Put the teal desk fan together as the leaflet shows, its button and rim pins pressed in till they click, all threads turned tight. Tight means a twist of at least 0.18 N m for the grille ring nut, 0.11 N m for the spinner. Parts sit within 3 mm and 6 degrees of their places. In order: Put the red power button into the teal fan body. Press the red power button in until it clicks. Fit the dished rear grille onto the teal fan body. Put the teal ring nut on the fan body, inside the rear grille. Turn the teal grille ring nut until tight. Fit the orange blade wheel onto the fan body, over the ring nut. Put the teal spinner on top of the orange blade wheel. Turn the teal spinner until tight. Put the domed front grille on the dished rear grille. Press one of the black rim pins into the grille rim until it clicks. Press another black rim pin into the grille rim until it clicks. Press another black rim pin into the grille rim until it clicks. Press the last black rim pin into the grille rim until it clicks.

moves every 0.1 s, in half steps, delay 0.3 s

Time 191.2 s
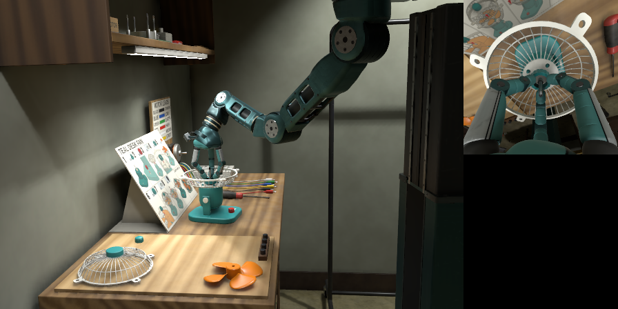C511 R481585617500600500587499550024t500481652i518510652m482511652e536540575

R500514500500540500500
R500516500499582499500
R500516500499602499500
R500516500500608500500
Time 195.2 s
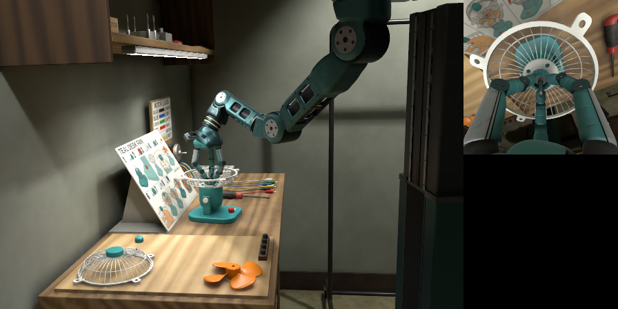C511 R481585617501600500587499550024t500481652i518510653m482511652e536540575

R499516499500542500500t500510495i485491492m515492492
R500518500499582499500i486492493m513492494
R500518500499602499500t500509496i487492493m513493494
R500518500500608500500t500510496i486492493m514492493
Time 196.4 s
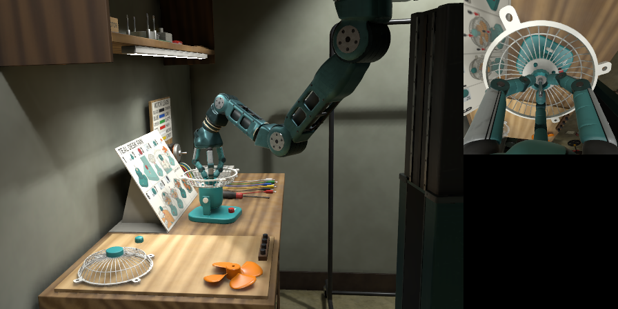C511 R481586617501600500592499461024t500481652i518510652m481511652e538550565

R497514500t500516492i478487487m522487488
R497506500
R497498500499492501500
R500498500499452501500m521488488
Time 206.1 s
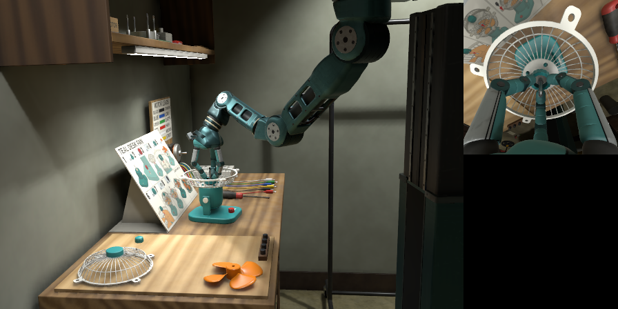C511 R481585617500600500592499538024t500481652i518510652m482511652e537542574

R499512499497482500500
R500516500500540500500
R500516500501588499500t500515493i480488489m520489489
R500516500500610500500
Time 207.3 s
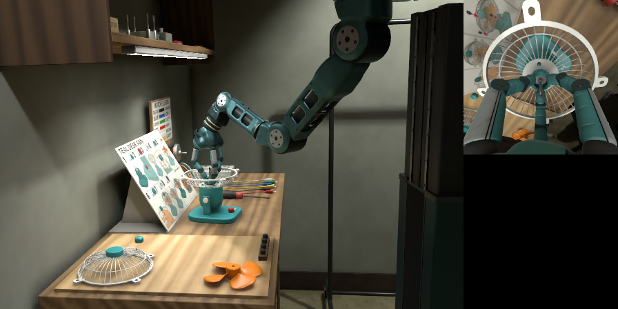C511 R481585617501600500597499474024t500481652i518510652m481511652e539549567

R500498500499416501500
R500498500500394500500t500514494i481489490m518489490
R500500500501386501500
R500500500499386501500t500513494i482490490m517490490
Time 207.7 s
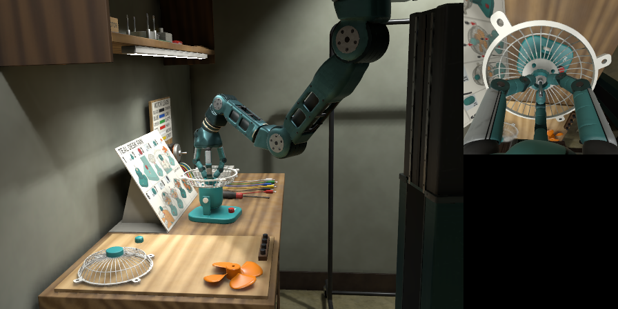C511 R481585617501600500590499457024t500481652i518510652m482511652e539550565

R500500500499386501500t500512494i484491491m516491491
R500500500500386500500t500510495i485491492m514492492
R500500500500390500500i486492493m514492493
R499506499497430500500
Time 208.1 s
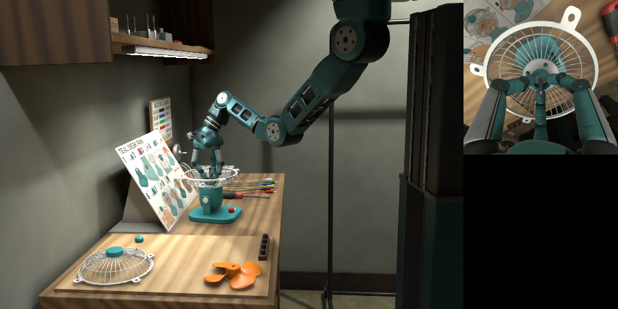C511 R481585617501600501593499538024t500481652i518510653m482511652e537542574

R499514499497482500500t500511495i485491492m515491492
R500516500500540500500
R500518500501588499500i484491492
R500518500499610499500m516491492
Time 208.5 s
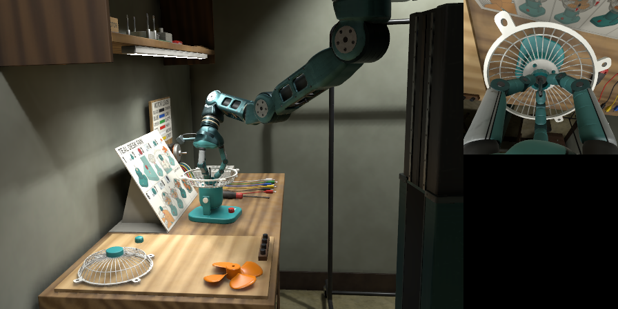C511 R481585617500600500544500590024t500481652i518510652m481511652e530527582

R500518500497616500500i484491491
R500518500500618500500
R499518499500618500500
R499516499500618500500t500513494i482490491m517490491
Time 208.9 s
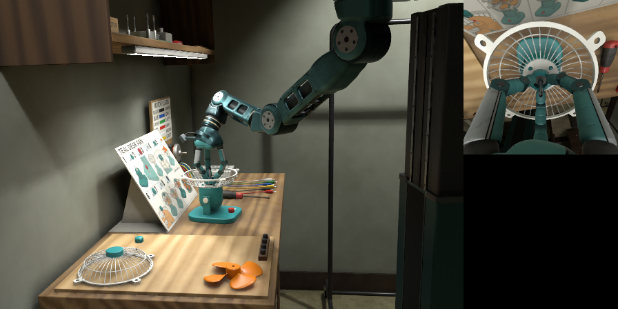C511 R481585617500600501582499557024t500481652i518510652m481511652e535538577

R499516499500612500500i482489490m518490490
R499516499501574501500
R499516499501530501500
hold
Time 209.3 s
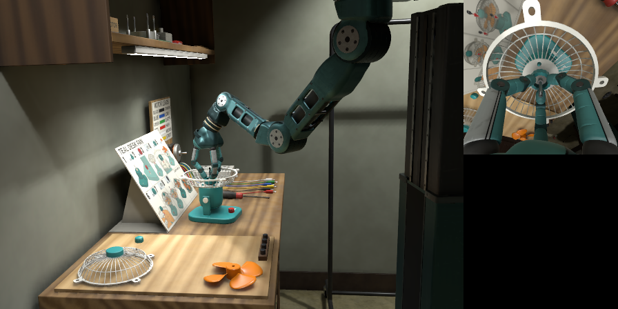C511 R481585617501600500597499474024t500481652i518510652m481511652e539549567

hold
R497502500m519489490
R497492500500492500500t500514493
R499490499499452501500
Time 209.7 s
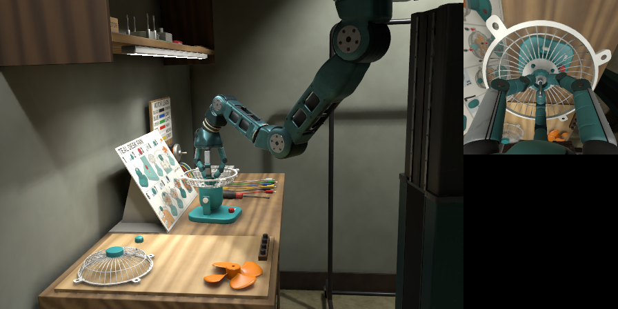C511 R481586617500600500583500445024t500481652i518510652m481511652e538551563

R500488500500410503500t500513494m518490490
R500488500500390503500
R500490500501384501500t500512494i484491491m516491491
R500490500501382501500t500511495i485491492m515491492
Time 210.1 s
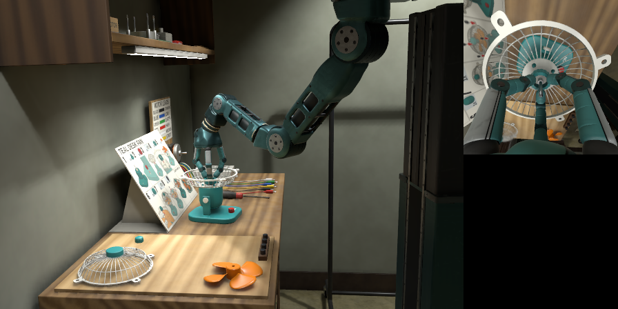C511 R481585617501600499591498458024t500481652i518510653m482511652e539550565

R500490500499382501500t500510496i486492493m514492493
R499492501499384501500m513492493
R500502500500394500500t500491504i508505504m492505504
R500510497500436500500t500489505i511507506m489506506
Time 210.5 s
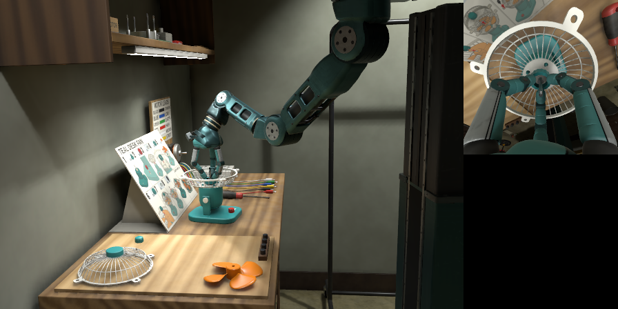C511 R481585617501600500595499531024t500481652i518510653m482511653e537542574

R500510497499478501500t500490504i511506506m489506506
Rt500497501i504502502m496502502
hold
R500500500500500500500t500501499
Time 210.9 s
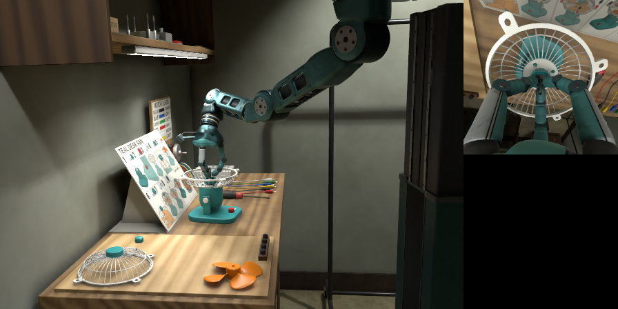C511 R481585617500600500541500591017t500482652i514508651m486508651e530527582

R500504500
R500512503499504499500m500500499
R501514501500536497500i500500499
R501514501501578499500
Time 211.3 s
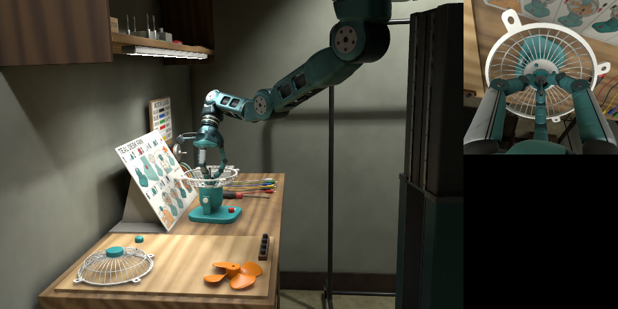C511 R481585617499600500539500592024t500480653i518510653m482510653e530526582

R503514500500604500500m500500501
R501512499499614501500i502501501
R500512497499618501500i502501502
R499512499500618500500
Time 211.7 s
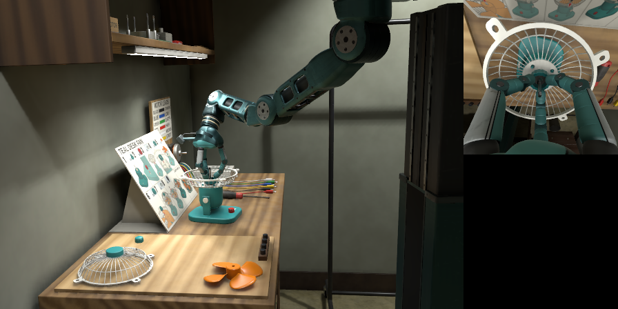C511 R481585618500600501563499577022t500480652i516509651m483510651e532532580

R497512497500618500500t500501500i503501502m499501502
R497512497500618500500
R496506498501586501500m498501502
R497496500501538501500i503502502
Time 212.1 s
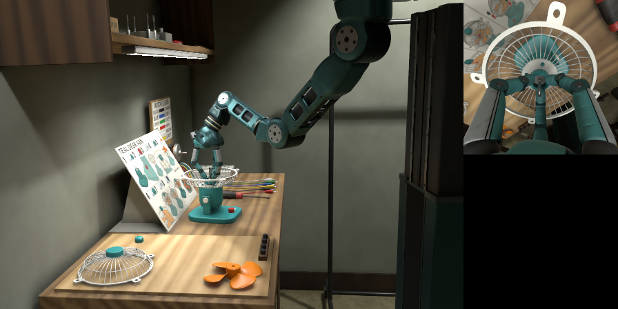C511 R481585618501600500600499503021t500480652i516509651m484509652e539546570

R497492500500480500500i503502502m497502502
R499494501500426500500i501501501
R501496501500396500500i499500499m500500499
R501498501499386501500
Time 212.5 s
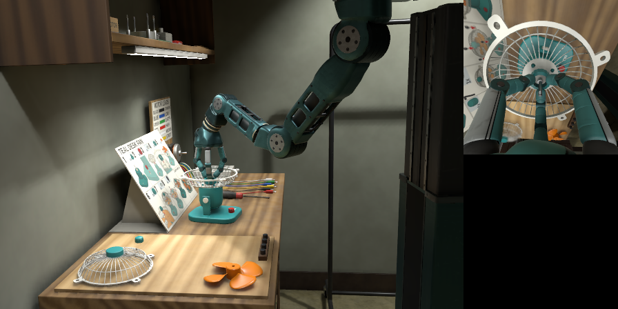C511 R481585617500600500584499446023t500480652i517510653m483510653e538551564

R500498503500384503500
R499500501500384503500
R499500501500384500500
R499498501500388500500
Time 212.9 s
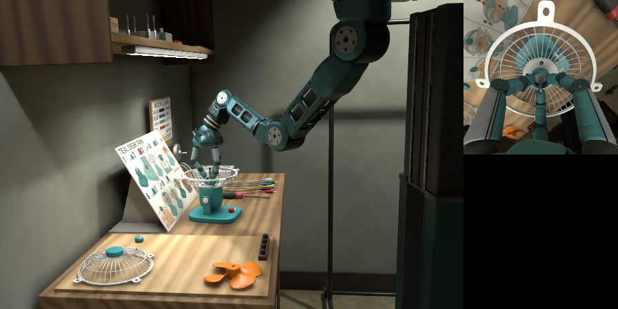C511 R481584617501600500599499512024t500480652i518510653m482510653e538545571

R499504499499416501500
R500514497499460501500
R500518500500516500500
R500514500501568499500
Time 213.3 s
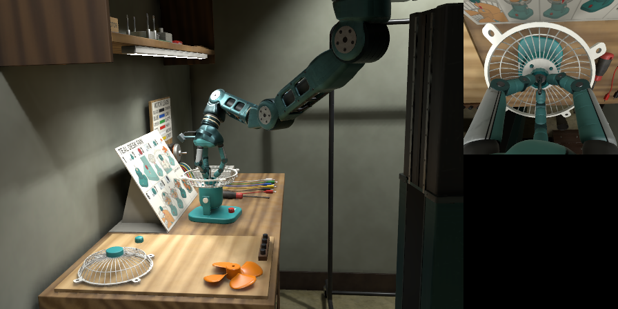C511 R481584618500600501556499583023t500481652i518510652m483510652e532531581

R501514499499602499500m500500501
R501514499497616500500
R501514499500618500500
R500514497500620500500
